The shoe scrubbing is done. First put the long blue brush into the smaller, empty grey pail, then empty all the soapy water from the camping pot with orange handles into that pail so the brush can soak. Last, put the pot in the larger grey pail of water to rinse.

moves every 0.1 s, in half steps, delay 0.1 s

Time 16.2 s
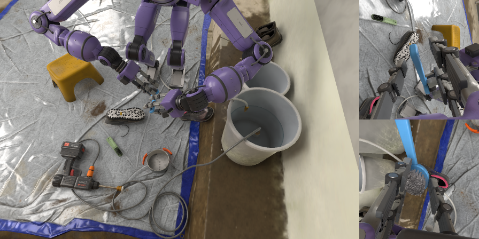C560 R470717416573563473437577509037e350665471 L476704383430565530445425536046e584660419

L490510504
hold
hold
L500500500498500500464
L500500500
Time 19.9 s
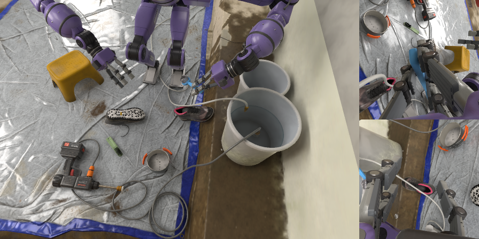C560 R437709423564557449440579514070e338638503 L527693400426566489433429523009e615632478

L599474531498482484500
L599474531497480482500
L601476533499480480500
L601476533499480478500
L601478533497480476500
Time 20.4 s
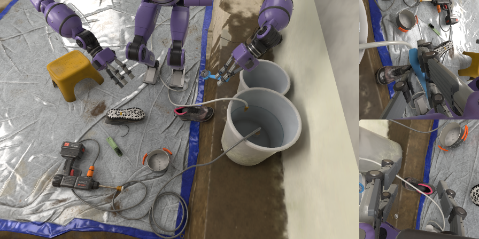C560 R437709423564558449440579514070e338638503 L554685409440576475420441511010e611624506

L601480535497480476500
L603482535497480474500
L603484535497480474500
L603486537497480472500
L603490539495480470500
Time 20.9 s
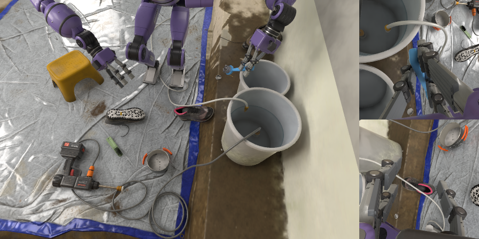C560 R437709423564558449440579514070e338638503 L582679418465586463408462497010e603616525

L603496539495480470500
L601504539493478472500
L593516535493480474500
L579532530495482476500
L561554520497486482500
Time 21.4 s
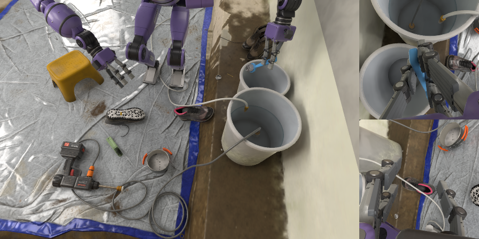C560 R437709423564558449440579514070e338638503 L609679428497589454403486481010e594613538

L542572511498490486500
L530586503498492490500
L520592499500494494500
L518594497502494494500
L518594497502494494500
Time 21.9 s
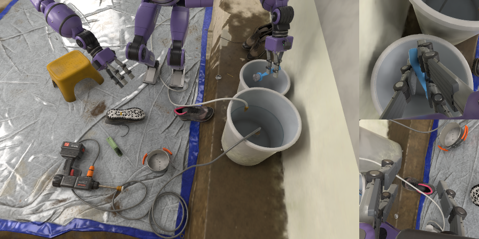C560 R437709423564558449440579514070e338638503 L621699431511587452404497472010e592625539

L516594496500496494500
L516594498500496494500
L516592498500494494500
L514590496500494496500
L512580496500496496500
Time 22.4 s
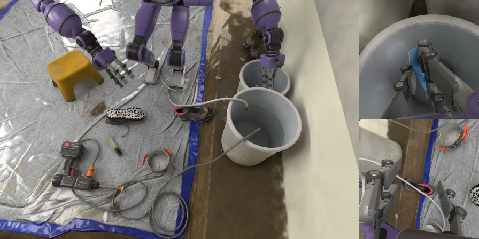C560 R437709423564558449440579514070e338638503 L626725430519586453405503468010e590644535

L508568496
L504550496502498498500
L504534496
L502522498
L500512498500500500528
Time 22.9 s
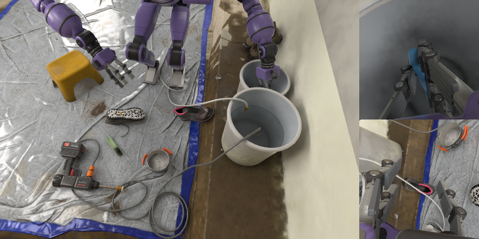C560 R437709423564558449440579514070e338638503 L629741428522586454406506466010e587656530

hold
L500502500
hold
hold
hold
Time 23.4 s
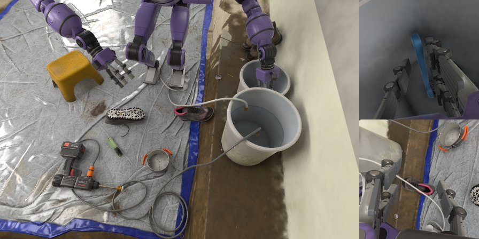C560 R437709423564558449440579514070e338638503 L629743428522586454406506466038e587657529

hold
hold
L498492504
L496484508
L492472516
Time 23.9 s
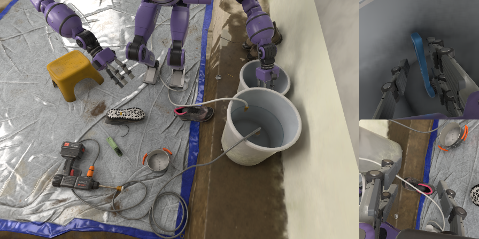C560 R437709423564558449440579514070e338638503 L628742429522586454406506466038e587657530

L491460520
L489446526e499452532
L487436526
L489424522
L491414518
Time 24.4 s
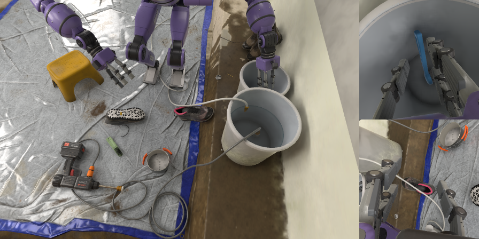C560 R437709423564558449440579514070e338638503 L625727435522586454406506466038e586647538

L494404514
L494400508500502502507
L484410502500504504500
L468428497500508508514
L444454490500512514500
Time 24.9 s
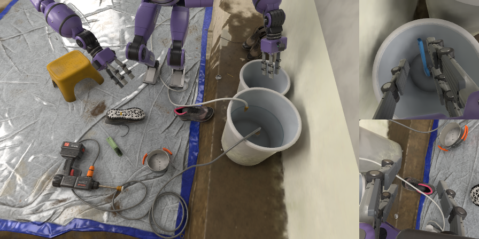C560 R437709423564558449440579514070e338638503 L622702438520586454406504467038e586628544

L424480484501518520515e512462494
L407498481501522524500
L397508479499526526500
L393510479499526526500
L393510477497528526500
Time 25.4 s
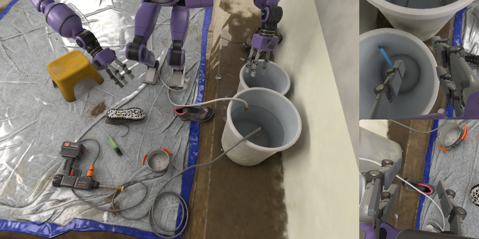C560 R437709423564558449440579514070e338638503 L598699434493588453402485486054e589619543

L393512477497528526500
L393510477495528524500
L393508477493530522500
L395510477493530520500
L395510473493532518500
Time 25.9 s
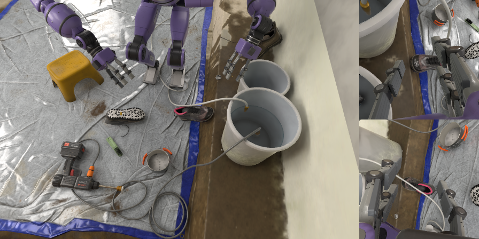C560 R437709423564558449440579514070e338638503 L568701428461581455408464514054e593627537

L395510471490532514500
L395510471488532512500
L397510467488532508500
L401512463488532504500
L403514459488530500500
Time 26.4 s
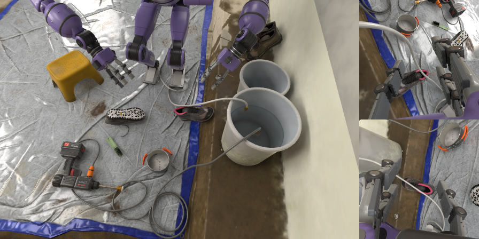C560 R437709423564558449440579514070e338638503 L539704419440571463421457544054e600641523

L407518453486530496500
L410522447486530492500
L416524442488528486500
L420528438489528482500
L426532432491526478500
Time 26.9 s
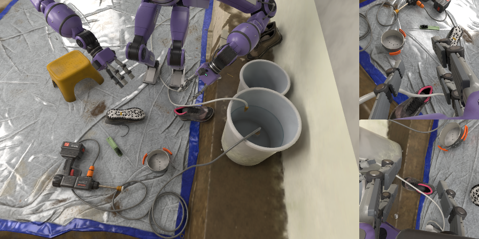C560 R437709423564558449440579514070e338638503 L513710405437572473435469570054e605657492

L432534428493524474500
L436538426495522472500
L440542422497518472500
L446546422497516472500
L450550421499516472500
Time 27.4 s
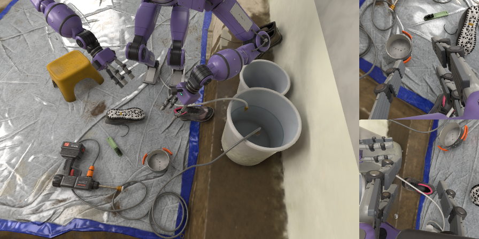C560 R437709423564558449440579514070e338638503 L495722385451585481446488584054e594672451

L454554421501514472500
L456556421501510474500
L460560423503508476500
L466564425503506478500
L470570429503504480500
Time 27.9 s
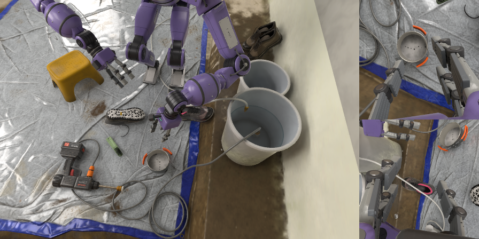C560 R437709423564558449440579514070e338638503 L483738363473595488455498589054e569680423

L474576433504500484500
L480580437502498490500
L486586440500494496500
L490592448498492502500
L497596458494490508500
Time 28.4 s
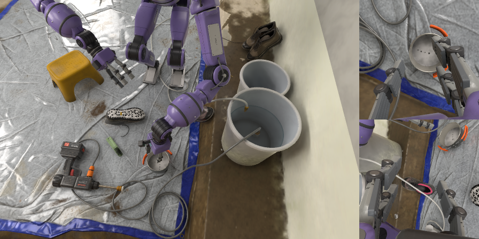C560 R437709423564558449440579514070e338638503 L476760345483598491454500589054e546682411

L503590472490488514500e464528517
L507578482490488516500e477528525
L508558490492490512500
L506536494492492510500
L506518500
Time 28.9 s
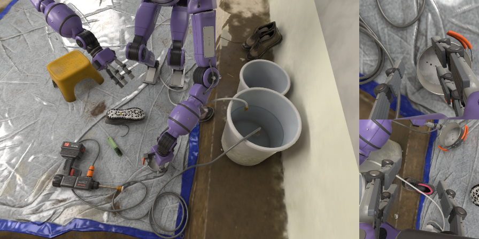C560 R437709423564558449440579514070e338638503 L477780338474595484446500584054e535687413

hold
hold
L504506502
L506512504
L512524510
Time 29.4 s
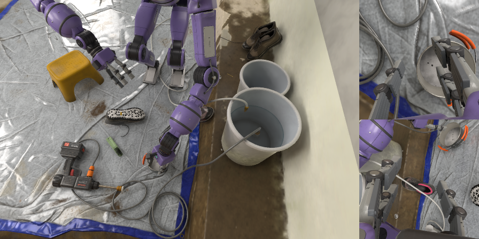C560 R437709423564558449440579514070e338638503 L478782339473595482445500584054e535688414

L516532514
L518542515
L516548514500500500497
L512550510
L508546504
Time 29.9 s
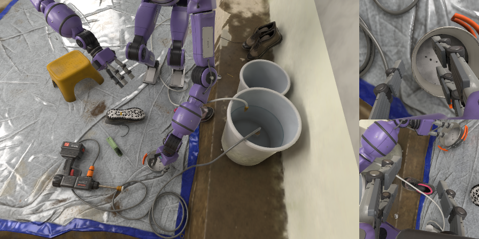C560 R437709423564558449440579514070e338638503 L482793342473595482446500584054e533690416

L502540502
L500532500
L500522500
L500512498
L500506500
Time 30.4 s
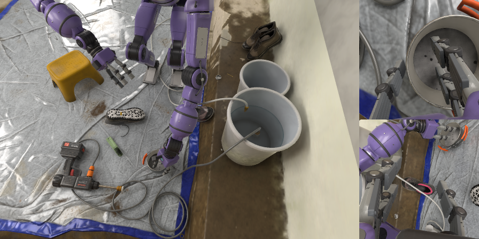C560 R437709423564558449440579514070e338638503 L483802342473595482445500584051e522689414

hold
hold
L500500500500498500460
L500500500500498500460
L500500500500500500460
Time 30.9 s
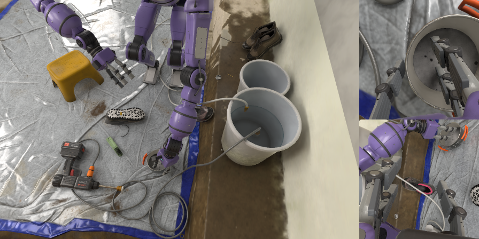C560 R437709423564558449440579514070e338638503 L483802343473595482445500583051e521689413

hold
L500500500500500500460
L500500500500500500473
hold
hold
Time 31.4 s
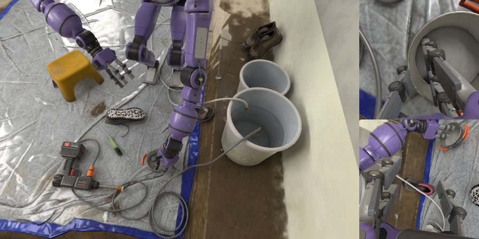C560 R437709423564558449440579514070e338638503 L483802342473595482445500584021e521689413

hold
hold
L498494498
L496486496
L496472494
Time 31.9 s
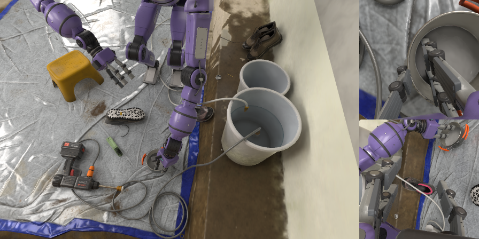C560 R437709422564558449440579514070e338638503 L483802342473595482445501583020e521689414

L492460494
L492454494
L490456494
L494468496
L496482496
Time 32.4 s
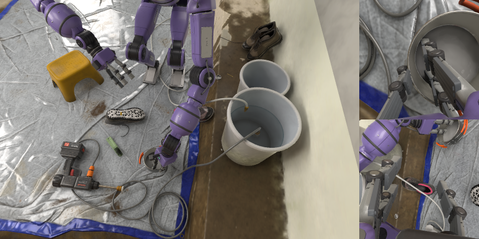C560 R437709423564558449440579514070e338638503 L480791340473595481445501583020e531689415

hold
L498494498
hold
hold
hold
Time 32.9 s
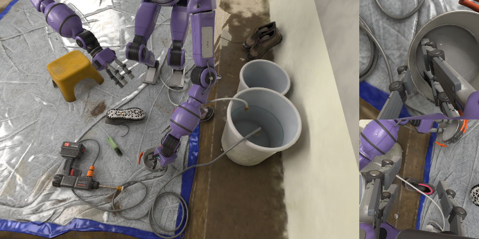C560 R437709423564558449440579514070e338638503 L480790340473595482445500583020e532689415

hold
L500498500502500500500
hold
L500498500
L498496502
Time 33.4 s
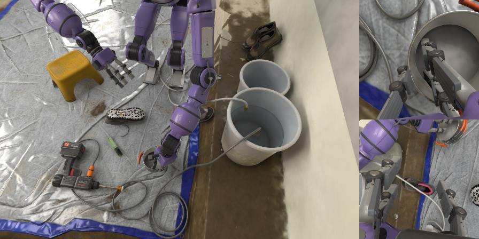C560 R437709423564558449440579514070e338638503 L480790340473595482445500583020e532689414

L494488500500502502500
L486476496500504502500
L476458495502508500500
L464438495502514500500
L458424499500518502500e514490492
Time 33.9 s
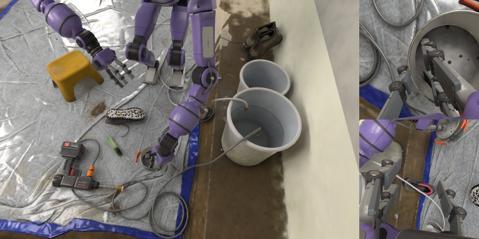C560 R437709423564558449440579514070e338638503 L476783339473595483449500586019e534688414

L462414505500520502500
L472408513502520502500
L485406520502518502500
L499406526502516502500
L511408532502516504500
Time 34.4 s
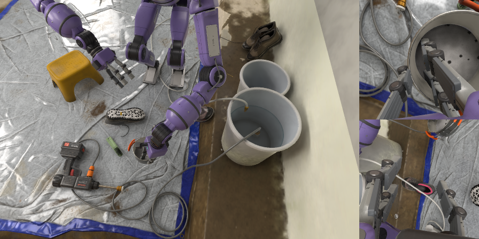C560 R437709422564558449440579514070e338638503 L468759343470594488465501594019e542684411

L521412535502514504500
L529416541502510502500
L535418543502508500500e560480514
L543422545502508502500
L549426547
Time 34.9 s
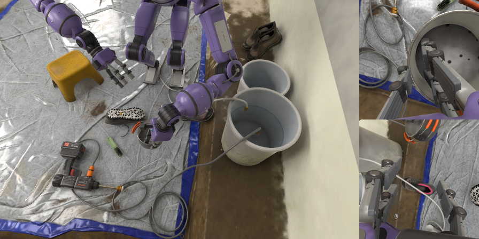C560 R437709423564558449440579514070e338638503 L476735354467594491475501597019e559678413

L553430548
L555436550504502500500
L559440550
L563442550502500502500
L568444552502496502500
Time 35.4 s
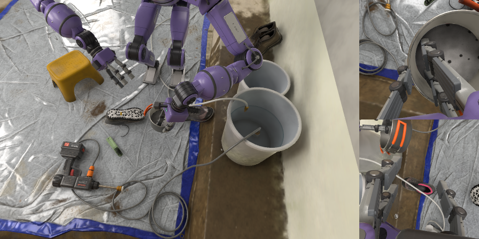C560 R437709423564558449440579514070e338638503 L491717367466594492478500597019e578669420

L570450554502494500500
L572454554502494500500
L574456552502494500500
L576460552504492500500e566432568
L578462552504490500500e558434576
